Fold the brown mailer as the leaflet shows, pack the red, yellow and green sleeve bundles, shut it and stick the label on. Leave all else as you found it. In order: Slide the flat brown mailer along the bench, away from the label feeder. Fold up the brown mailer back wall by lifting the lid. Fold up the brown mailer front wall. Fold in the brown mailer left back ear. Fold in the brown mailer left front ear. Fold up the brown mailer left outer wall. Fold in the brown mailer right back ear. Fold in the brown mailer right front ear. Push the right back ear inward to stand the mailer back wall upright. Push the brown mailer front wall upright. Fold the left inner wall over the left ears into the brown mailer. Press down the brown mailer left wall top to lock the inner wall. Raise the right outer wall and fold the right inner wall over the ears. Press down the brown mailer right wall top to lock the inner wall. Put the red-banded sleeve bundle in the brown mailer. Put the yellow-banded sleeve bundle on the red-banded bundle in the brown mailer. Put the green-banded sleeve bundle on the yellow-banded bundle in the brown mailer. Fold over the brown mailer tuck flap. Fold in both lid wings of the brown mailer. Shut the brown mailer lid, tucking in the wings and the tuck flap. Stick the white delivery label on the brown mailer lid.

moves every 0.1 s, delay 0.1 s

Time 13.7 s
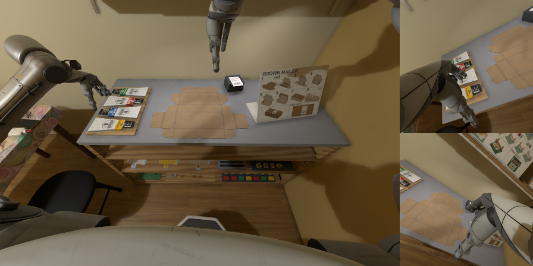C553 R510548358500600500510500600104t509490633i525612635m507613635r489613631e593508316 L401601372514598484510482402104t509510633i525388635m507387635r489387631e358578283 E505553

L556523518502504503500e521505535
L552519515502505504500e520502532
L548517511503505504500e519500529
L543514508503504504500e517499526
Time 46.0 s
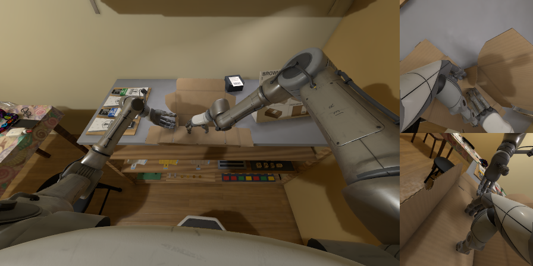C553 R497662376499599512401498511080t511503633i525599635m506599635r489599631e568548330 L461643383597524496522407470104t509510633i525385634m506387635r489387631e395620290 E505553

L456498489
Rt500499501 L469500474
L483502460
L492503450
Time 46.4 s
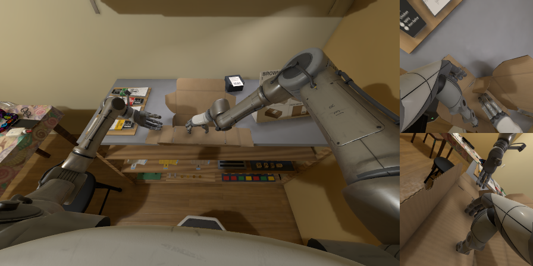C553 R497662376499599512401498511080t511503633i525598635m506599635r489599631e568548330 L443642378597524496522407470104t509510633i525387635m506387635r489387631e385617283 E505553

L497504446
L498504445
L501505447
L505506452501501499500
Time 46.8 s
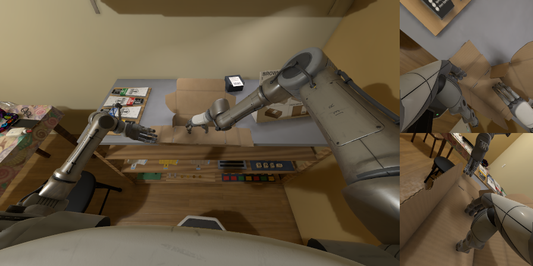C553 R497662376500599512401498511079t511503634i525599635m506599635r489599631e568548330 L440644356597525497523407470104t509510633i525387635m506387635r489387631e378620262 E505553

L513508464503502499500
Rt500498499i502498501 L524510478505503500500
L526508494506502500500e516513494
L517502508504501499500e513509507
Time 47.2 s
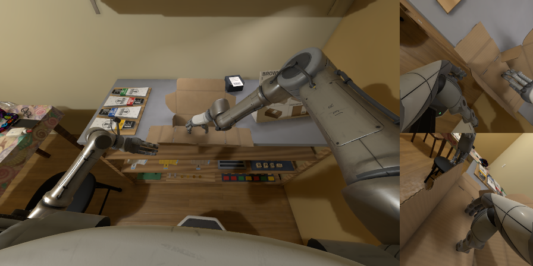C553 R497662376500599512401498511080t511503634i525599635m506599635r489599631e568548331 L445648340597525496522409466104t509510633i525387635m506387635r489387631e378623247 E505553

Rt500501500 L508495518502501499500e507504520
L505489524
Ri501497501 L509487526
L516488526
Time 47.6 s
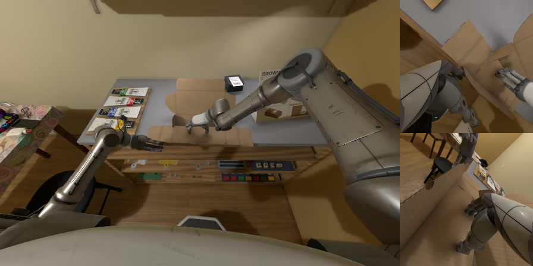C553 R497662376499599512401498511081t511502633i525599636m506599635r489599631e568548331 L450646347597524495520410462104t509510633i524387635m506387635r489387631e382625253 E505553

L520491525i501501500
Ri502497500 L521494525
Rt500502501 L522497522
L523498518i501500500
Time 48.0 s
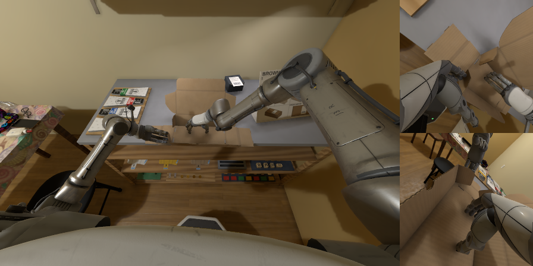C553 R497662376499599512401497511081t511502633i525599636m506599635r489599631e568548330 L457643358597524495520410462104t509510633i524388635m506387635r489387631e386626266 E505553

L526499510i501501501
L529502499i500500501
L528505489
Rt500503500 L522507482
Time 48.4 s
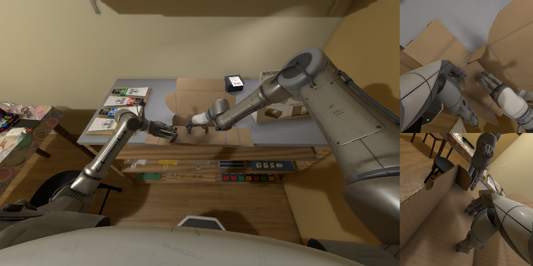C553 R497662376499599512401498511081t511502634i525599635m506599635r489599631e568548330 L468643362597524495520410462104t509510633i525388635m506387635r489386631e393628272 E505553

L514506484
L506503492
L502501497500500500500
hold
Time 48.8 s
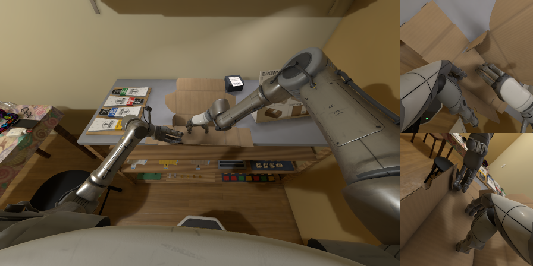C553 R497662376499599512401498511080t511503634i525599635m506599635r489599631e567548331 L474645357597524496521410462104t509510633i525389635m506387635r489386631e396631269 E505553

hold
L488497506r499501500
Rt501503500 L474495511
L464496508
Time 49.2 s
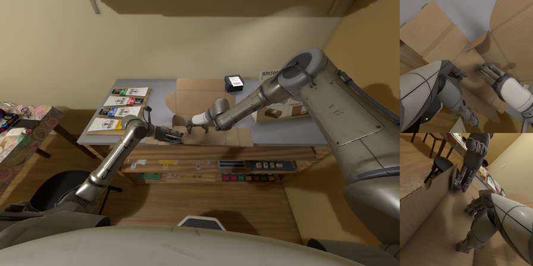C553 R497662376499599512401498511080t511503634i525599635m506599635r489599631e567548330 L472645358597524496521410461104t509510633i525389635m506387635r489387631e394630269 E505553

L459498503
Ri501496500 L453498502r500499500
L452497503500499500500
L463499497500495499500
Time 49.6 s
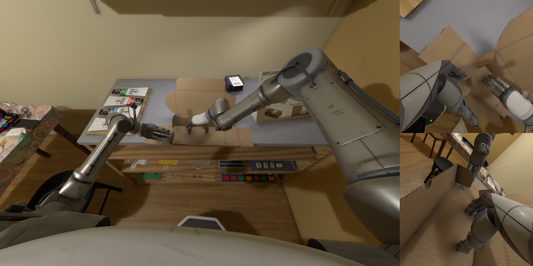C553 R497662376499599512401498511080t511503634i525599635m506599635r489599631e568548330 L455644360597524496521410461104t509510633i525389635m506387635r488387631e385625267 E505553

Ri501495501 L478501489501490497500
Rt501504500 L491503480501486495500
L498504475501484495500
L500504473501483494500e519518450
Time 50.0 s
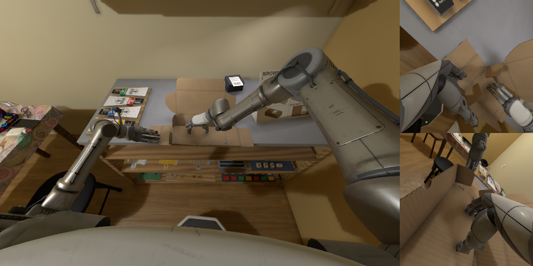C553 R497662376499599512401498511080t511503634i525599635m506599635r489599631e568548330 L443644357598520509522409464104t509510633i525389635m506387635r488387631e382625255 E505553

L501504473502482494500
L502505474502482494500
Rt500503501 L504507477502483494500
L508514483502483494500
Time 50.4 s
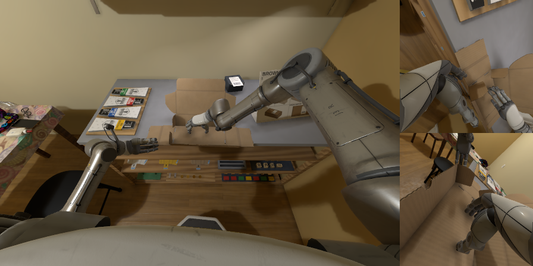C553 R497662376499599512401498511080t511503633i525599635m506599635r489599631e567548331 L442646347593512534524408468104t509510633i525389635m506387635r488387631e391632233 E505553

L511520490502484494500
L514523498503486494500
L514521506503488496500
Ri502495501 L511513515501493498500
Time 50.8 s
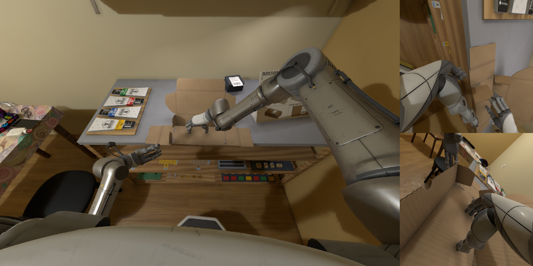C553 R497662376500599512401498511079t511504634i525599635m506599635r489599631e567548331 L446653343583502556523407470104t509510633i525389635m506387635r488387631e410638219 E505553

L507502520
L502489515500503502500
Ri502494501 L500480506501507504500
L501479500502510507500i501498499
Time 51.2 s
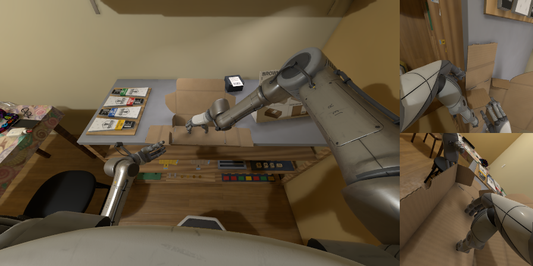C553 R497662376499599512401498511079t511504634i525599636m506599635r489599631e567548331 L448655350581501559523408470104t509510633i524389635m506387635r488387631e415641223 E505553

L504483498504511510500
L506487498506511512500
Rt500502500 L506490497508511511500
L506492496509511510500i502497499
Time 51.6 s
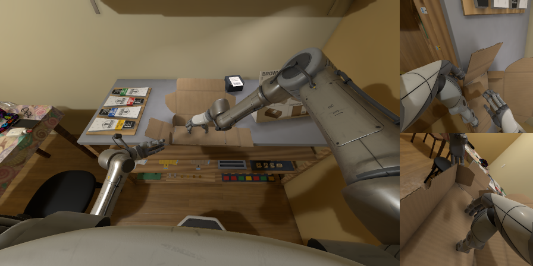C553 R497662376499599512401498511079t511504634i525599636m506599635r489599631e567548331 L450648349588509547530413461104t509510633i524389635m506387635r488387631e407639228 E505553

L506494495510511510500i502497499
Ri502495500 L506495495511511511500i502498499
L505496495511511511500i502499500
L506497495511512510500
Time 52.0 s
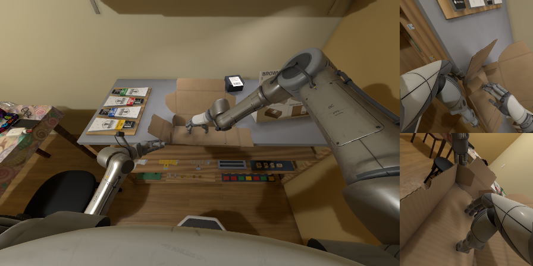C553 R497662376499599512401498511080t511503634i525598636m506599635r489599631e567548331 L453646347593519533536427442104t509510633i525387635m506387635r488387631e399636229 E505553

L506497495512512509500
L506498495512512509500i502501500
L506498495512512509500i502502501
L507499496512512508500i501503501
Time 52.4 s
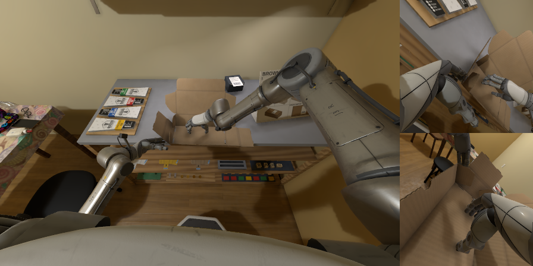C553 R497662376500599512401498511080t511503634i525599635m506599635r489599631e567548331 L455646344594527521534441427104t509510633i525385634m506387635r488387631e394633229 E505553

Ri501495501 L507500497512512508500
L507501497512512508500
L507502497512512508500
L508503498512512507500
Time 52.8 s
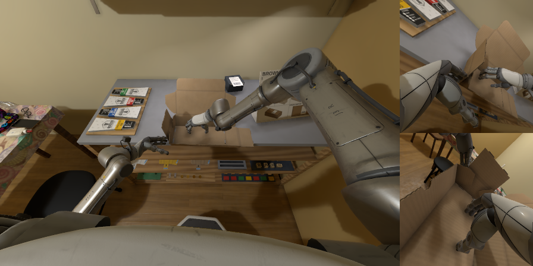C553 R497662376499599512401498511080t511503634i525599635m506599635r489599631e567548331 L457646343593536510525459412104t509510633i526388635m506387635r488387631e387629232 E505553

L508503498512512507500
L508504498511512507500
L508505499511512507500i500500499
L508504499509510505500
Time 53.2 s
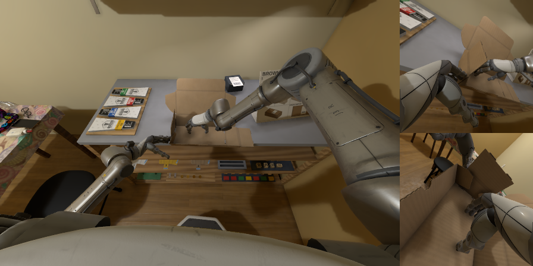C553 R497662376499599512401498511080t511503634i525598635m506599635r489599631e568548331 L460648342589545501513478403104t509510633i525388635m506387635r488387631e381625236 E505553

L506502499506507503500
L504501499503504502500
hold
Lm501500500
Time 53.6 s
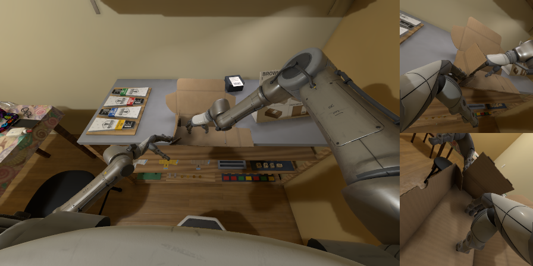C553 R497662376499599512401498511080t511503634i525598636m506599635r489599631e568548331 L461650342586550497504489401104t509510633i524389635m506387635r488387631e378623239 E505553

Li502498499
Rt500503500 Li502497498
hold
Li502496498
Ri502496500
L501499499i502495498
L491499499498498499500
L480499499496495500500i502495497
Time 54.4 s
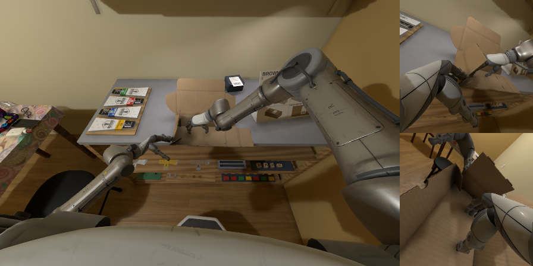C553 R497662376499599512401498511080t511503634i525599635m506599635r489599631e568548331 L461650342586551497504489401104t509510633i525388635m507387635r488387631e377623239 E505553

L474503499494493501500
L473508498493493502500i501494497
L477506490494494504500
L482499481496496506500t501496501i499500500m500502500r500502500
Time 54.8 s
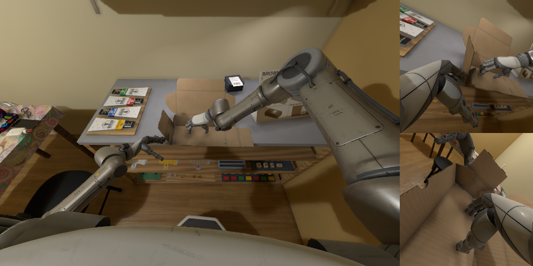C553 R497662376500599512401498511080t511504634i525599635m506599635r489599631e567548331 L450652341586551501513481403104t509510633i526387634m507387635r488387631e374620235 E505553

Ri501495501 L488489476499498507500t501493501i499506501m500506500r500505500
Rt500502500 L496481479501500508500t502490501i499510501m500509500r500508500
L508473499502500509500t502490500i499510500m500510500r500510500
R502504496t500501500r500501500 L519467521501498510500t501497500m500505500r500505500
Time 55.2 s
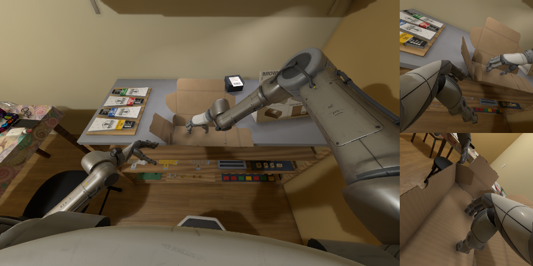C553 R497662376500599512401498511080t511504634i525599635m506599635r489599631e567548331 L444648333580560503519480404094t510503634i525393637m507393635r488392631e373617226 E505553

R502491496t499497500i502500501m500504500r500504500 L525463533501497511500t500497500i500500499m500505500r500505500
R502475495t499491500i502504501m500507500r500508500 L526462534501497512500t500499500i500502500r500503500
R500460494t498488500i500512500m500510500r500510500 L525465532504501512500t500494500i500503500m500502500
R502456491500500500500t498489499i499512499m500510500r500510500 L523472527506506511500t500501500i500501500m500501500
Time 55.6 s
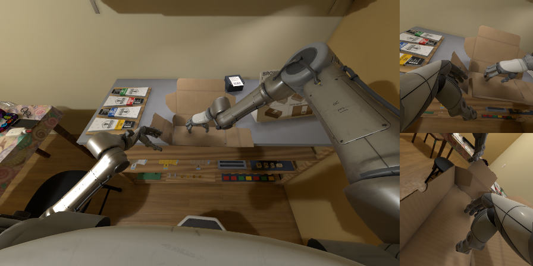C553 R498658375500599512401499511085t510501634i526599636m506603635r489603631e569543330 L453634344569572507525485404082t511498634i525399635m507400635r488399631e379624245 E505553

R509460491500503503500t499494499i499509499 L517482519506509508500t500498500i500501500m500502500
R516468490500506507500i499504499 L512490513506510506500t500501500m500501500
R526476489500509510500 L511495509506510505500
R533481489500511513500 L510497508506510504500m500499500
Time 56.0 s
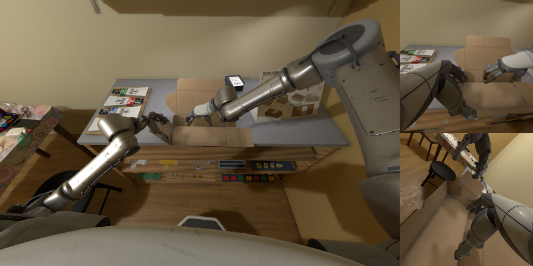C553 R501641372497599513401495515104t509490633i525612635m506612635r489613631e585536326 L460626354560580506515496401078t511496634i525401636m507402635r488400631e380621264 E505553

R537484489500513514500 L509499507506511504500
R537485490501514514500 L508499506506512504500
R535485490500514514500 L507499506506513504500
R534487490499514514500 L508500506507514504500
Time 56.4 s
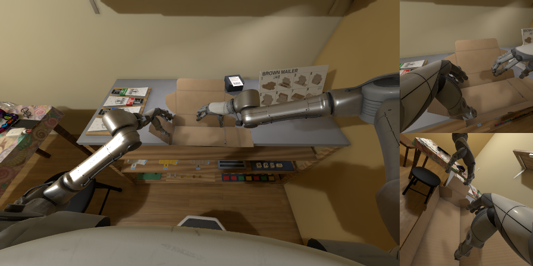C553 R514633368481597516409476533104t509490633i525612635m506613635r489613631e615555310 L463626357556583504499506400078t511496634i525401636m507401635r488400631e377618269 E505553

R529491491497514513500 L508501507508515504500
R525495492494513511500 L508502507507516504500
R519497494493512509500 L509502507507516504500
R514498495492511508500 L509502507508517504500
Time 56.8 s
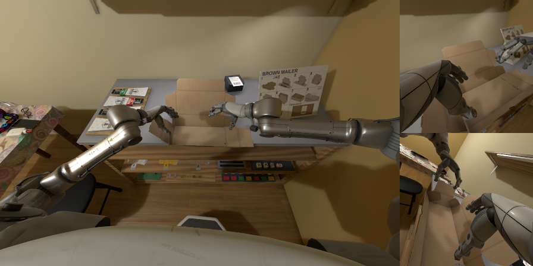C553 R526628365467593517423463552104t509490633i525612635m506613635r489613631e630568293 L467626361551586501476515404078t511496634i525401636m507401635r488400631e374612276 E505553

R511499495492510507500 L508502507508517504500
R511500495491510507500 L508501506508516504500
R511501495490511507500 L508501506508516505500
R510501495489512507500 L509501506508516505500
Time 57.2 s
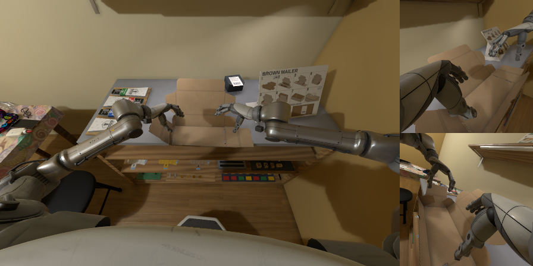C553 R532627363459590512437462568104t509490633i525612635m506613635r489613631e635574285 L470628364545589499451523416078t511496634i525401636m507401635r488400631e372604283 E505553

R509501496488512507500 L509501506508516504500
R509501497487512507500 L508502506508516504500
R509501498487512507500 L508502506508516505500
R509500499488512507500 L509501506507516505500
